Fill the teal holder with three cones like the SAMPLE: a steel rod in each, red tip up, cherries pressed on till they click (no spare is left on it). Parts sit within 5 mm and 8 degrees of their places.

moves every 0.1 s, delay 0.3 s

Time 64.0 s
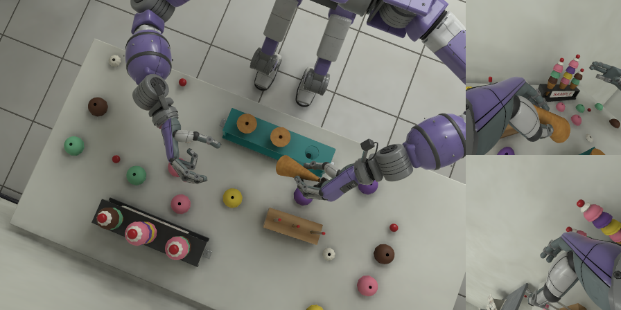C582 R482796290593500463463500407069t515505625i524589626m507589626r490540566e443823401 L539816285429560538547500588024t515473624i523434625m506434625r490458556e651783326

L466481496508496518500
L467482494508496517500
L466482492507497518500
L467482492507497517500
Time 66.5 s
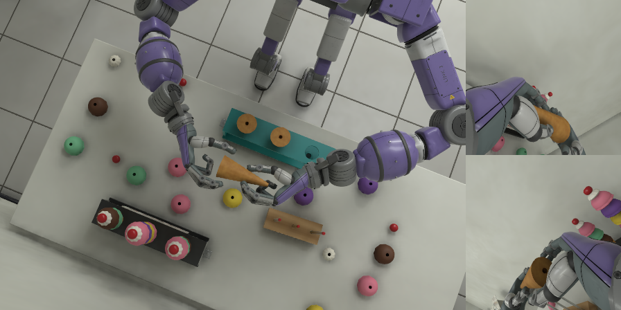C582 R491797287593496463463500407067t515506625i523588626m507586626r490540566e445825397 L506796281407500537537500593024t515473624i523434625m506434625r490457556e628797312

Rt500503500i500497500m500495500
Rt500503500i500497500m500494500
Rt500503500i500496500m500494500
Rt500503500i500496500m500500499
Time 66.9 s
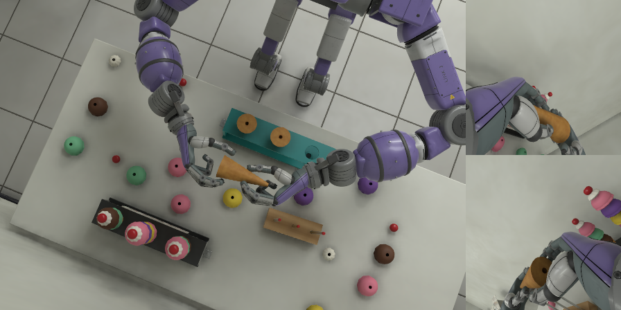C582 R491797287593496463463500407058t515509625i523585626m507580626r490540566e445825397 L506796281407500537537500593024t515473624i523434625m506434625r490457556e628797312

Rt500504500i500496500
Rt500504500i500495500
Rt500504499i500495499
Rt500505499i500494499
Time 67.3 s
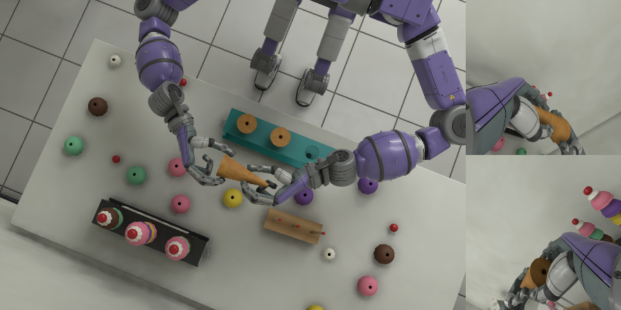C582 R491797287593496463463500407051t515512625i523580626m507576626r490540566e445825397 L506796281407500538538500593024t515473624i523434625m506435625r490457556e628797312

Rt500503499i500498499m500499500
Rt501507500i500496500m500497500r500500498
Rt501511499i500494499m500495499r500500497
hold
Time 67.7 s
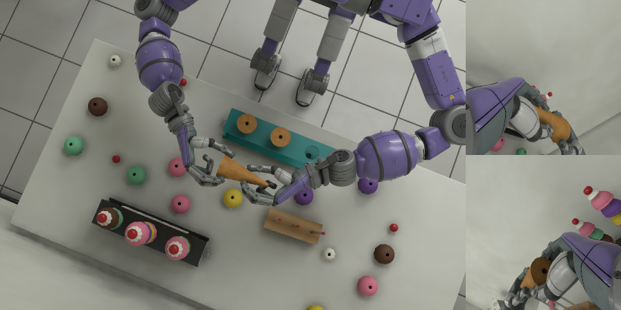C582 R491797287593496463463500407047t515515624i524577625m507578625r490540566e445825397 L506796281407500538538500593024t515473624i523435625m506434625r490457556e628797312

Rt501512498i499492499m500494499r500500497 Lt501491498i500504499m500504499
Rr500500497 Lt500497500i500501500m500501500
Lt500501500i500499500m500499500
Rr500500497 Lt500501500i500499500m500499500
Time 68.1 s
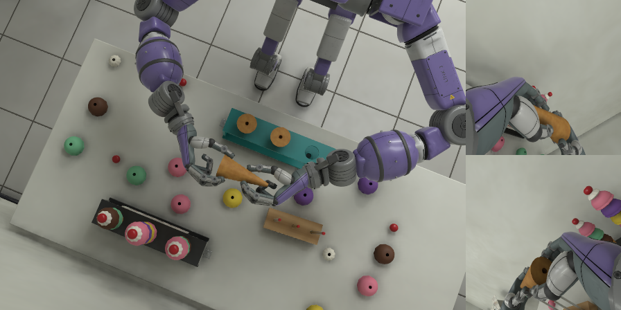C582 R491797287593496463463500407045t515517624i524576625m507576625r490540563e445825397 L505796281407500538538500593024t515473624i523434625m506434625r490457556e628797312

Lt500502500i500498500m500498500
Lt500502500i500497500m500497500
Rr500501498 Lt500505500i500494500m500494500r500501502
Lt500507500i500493500m500492500r500501505
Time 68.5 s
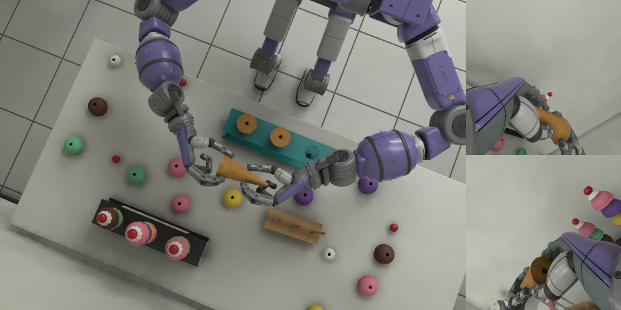C582 R491797287593496463463500407044t515517624i524576625m507576625r490540560e445825397 L506796281407500537537500593027t515475624i524433625m506433625r490457556e628797312

Li500494500r500503506
Rr500501499 Lr500502506
Lr500501505
Li500499500
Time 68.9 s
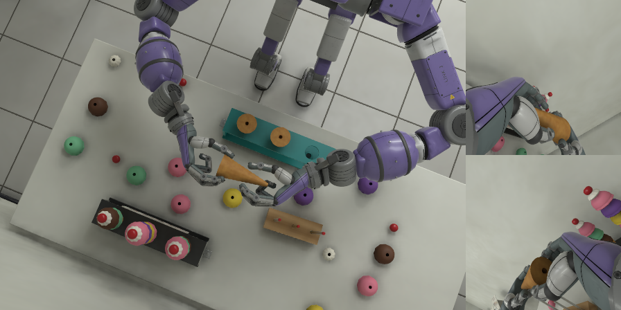C582 R491797287593496463463500407044t515517624i524576625m507576625r490541557e445825397 L506796281407500537537500593040t514481624i524426625m506426625r490458559e628797312

R499500501r500501499 L502500499m501500500r500500502
R493502507502499504500 L513500495
R489504513503498509500 L528499488t501496500i500502500m500503500r500500501
R500505512505497513500 L540497480499498499500t501494500i500508500m500505500
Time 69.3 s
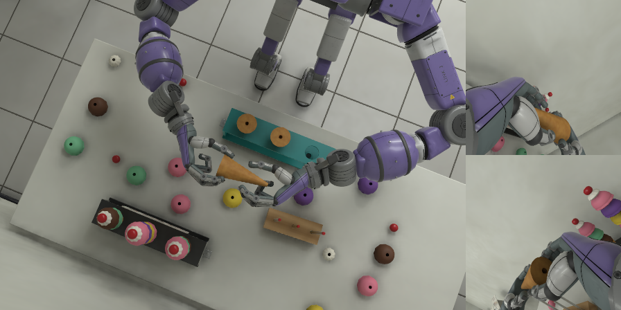C582 R491797287593496463463500407044t515517624i524576625m507576625r490542557e445825397 L506796281407500537537500593044t514483624i524424625m506424625r490460565e628797312

R516507509506497516500 L546495475499496498500i500510500m500505500
R525508506506497517500 L546492472499496497500t500495500i500505500m500505500e521498513
R527508506506497518500 L547491470499496497500t500496500i500503500m500505500e519494511
R527508505506497518500 L547494471499496497500t500496500m500504500
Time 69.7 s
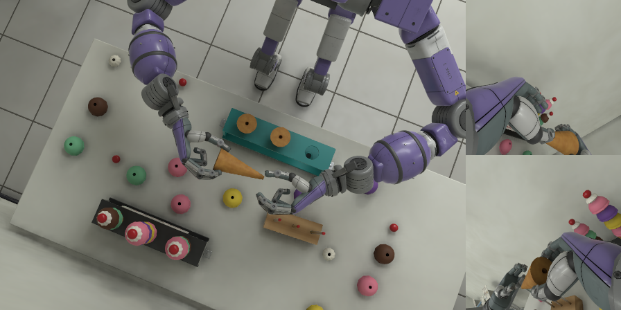C582 R490799291593511466465501406044t515517624i524576625m507576625r490543556e441821400 L518795274407501536536500593036t515479624i524429625m506427625r490460566e634805317

R527508505505497517500 L545501472499495497500t500497499i500502499m500502499
R528508505505497517500 L542515473499495497500t500493498i500505499m500503498r500500498
R528508505505497518500e503489478 L538528476499495496500t500499500i500500501m500501500r499500500
R528508505505497518500 L532540480499495496500t500496499i500501500m500502500r500500499
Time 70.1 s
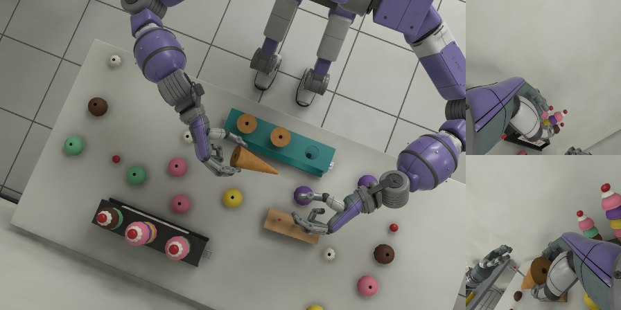C582 R501804294589537471469501405044t515517624i524576625m507576625r490543556e438814397 L537792262405506530530500595026t515474625i524433625m506433625r490460566e642803322

R528508505505497518500 L526545484499495497500t500494499i499502500m500504500r500500497
R528508504505497517500 L519549488499495497500t500502501i500499500m500499501r500500501
R528508504504497517500 L515551491499495497500e496519508
R528508505504496518500t502512499 L511553493500495497500
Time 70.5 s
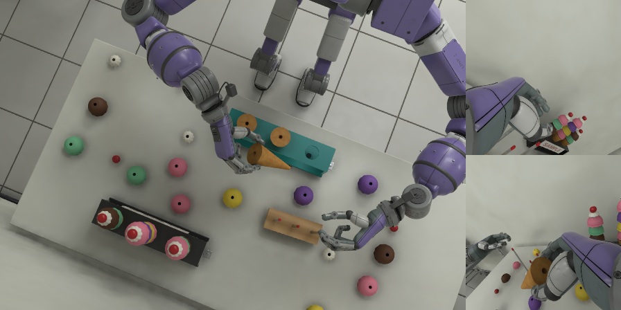C582 R512808296577560478473500404044t515517624i524576625m507576625r490543556e440810388 L552805252403512522523500597020t515470623i524435625m506435625r490460565e645807326

R528508505504496518500 L510553494500496496500m500499500
R528509505504497518500 L509546495500496497500
R528509505504497518500 L507535497500497498500
R529509505503497518500 L503520499500498498500
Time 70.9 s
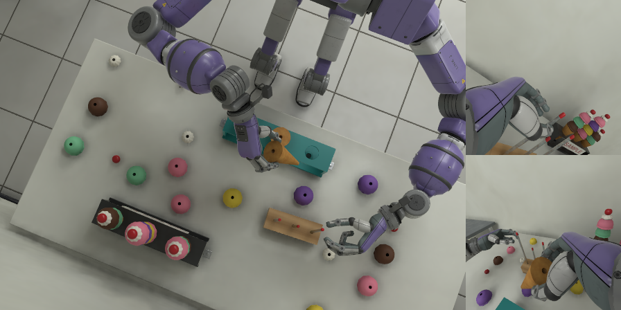C582 R523812298560579486478500403044t515517624i524576625m507576625r490543556e445807375 L558827248403516516516500599023t515472625i524434625m506434626r490460566e643816330

R530509505503497518500 L501508499
R530510505503497518500e533482469
R530510505503497518500e536481471
R529510506502497518500e538483474
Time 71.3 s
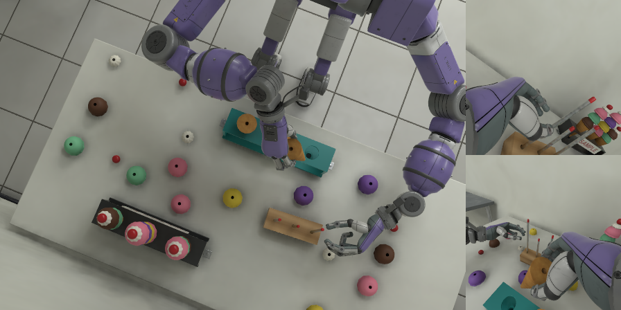C582 R534817300539592493482500402044t515517625i524576625m507576625r490543556e455801361 L560840246403519512512500599024t515473625i524434625m506434625r490460566e639823332

R530510506502497518500e541484476
R526508505502498515500e535481481
R520506504502498511500e526479487
R510504502501499506500e514485493
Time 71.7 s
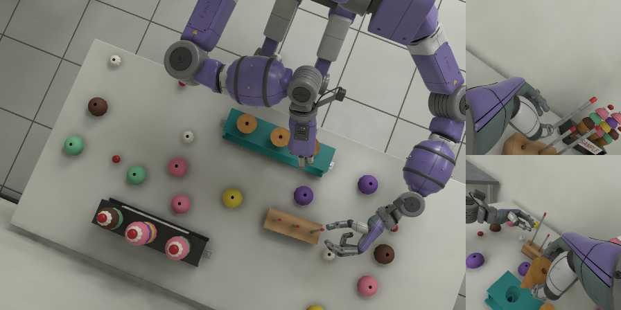C582 R546822303514599498486500401044t516517625i524576625m507576625r490543556e470794349 L561840246403519512512500599024t515473625i524434625m506434625r490460566e639823332

hold
hold
hold
R499509500501500499500
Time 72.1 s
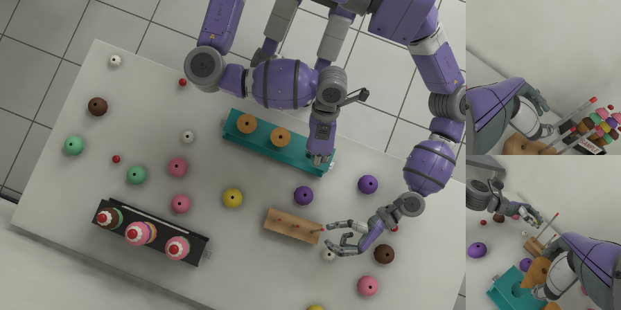C582 R552824304500600500488500401044t516517625i524576625m507576625r490543556e481787343 L561840246403519512512500599024t515473625i524434625m506434625r490460566e639823332

R498520500502500498500
R498530500502500499500
R499535500
R500534500
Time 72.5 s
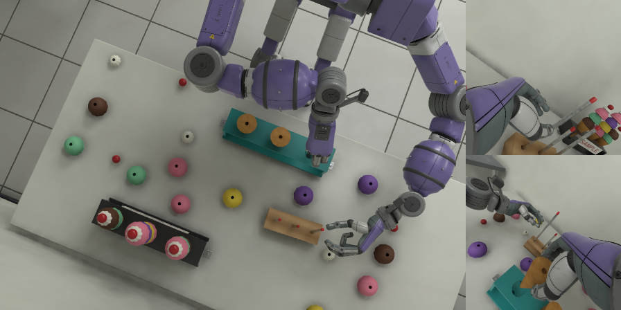C582 R552826304501600501488501401044t516517625i524576625m507576625r490543556e481787343 L561840246403519512512500599024t515473625i524434625m506434625r490460566e640823332

R500529500e499513503
R500521500e500508502
R500516500e500506502
R500512500
